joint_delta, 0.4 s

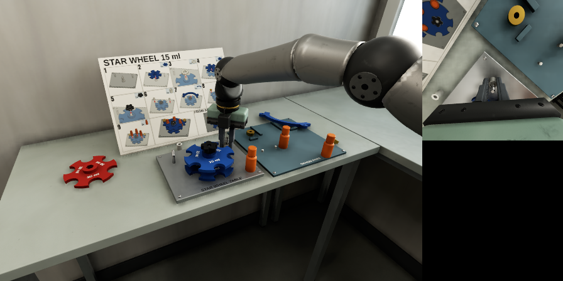R joints 3 64 -16 46 15 72 52, 740 -105 24, 0 0 -100, -92 -40 0, 17. Torso joints 507. Base. Camera 336 399 422, 58 -63 -51, -73 -68 0

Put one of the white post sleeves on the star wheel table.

R500501500500500499500512 B500500500
